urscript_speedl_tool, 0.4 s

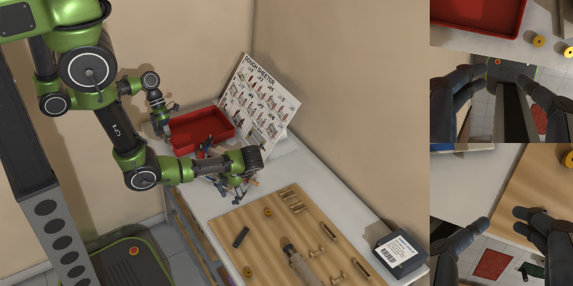R 48 1120 904, 1 100 -1, 86 -1 -51, 29, tips 0 -24 145, 12 22 146, -12 23 146. L -214 1090 1193, 0 100 0, 55 1 -83, 37, tips 0 28 146, 12 -26 147, -12 -27 147. Base. Camera 1223, 0 69 73, 100 0 0

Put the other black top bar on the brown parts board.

speedl(in_tool([0.144, -0.167, -0.079, 0.02, 0.01, -0.02]), a=5) # right
rq_move(195) # right
set_thumb([0.000, 0.000, 0.000]) # right
set_index([0.000, 0.000, 0.000]) # right
set_middle([0.000, 0.000, 0.000]) # right
speedl(in_tool([0.000, 0.000, 0.000, 0.00, 0.00, 0.00]), a=5) # left
rq_move(179) # left
set_thumb([0.000, 0.000, 0.000]) # left
set_index([0.000, 0.000, 0.000]) # left
set_middle([0.000, 0.000, 0.000]) # left
set_base([0.000, 0.000, 0.000])
